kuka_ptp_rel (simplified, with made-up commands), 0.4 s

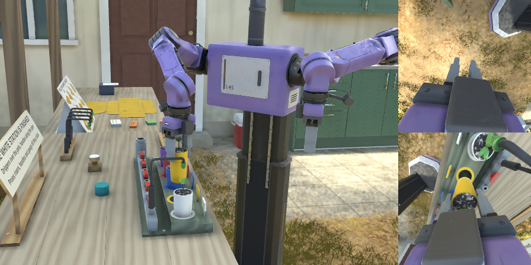R joints 112 -2 51 61 -25 -83 -6, 576 9 185, -1 -1 -100, 98 -20 -1, 54. L joints 152 62 26 105 -39 -94 -20, 474 377 258, 0 0 -100, -96 -27 0, 26. Torso joints 836. Base. Camera 1622 721 626, -82 -50 -28, -53 85 2

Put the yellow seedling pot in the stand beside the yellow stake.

R: PTP_REL {A1 -3.58, A2 -0.48, A3 -0.31, A4 -0.91, A5 -3.26, A6 2.62, A7 -0.33}
R: GRIP(51.6)
L: PTP_REL {A1 0.05, A2 0.23, A3 -0.09, A4 0.04, A5 -0.15, A6 0.00, A7 -0.08}
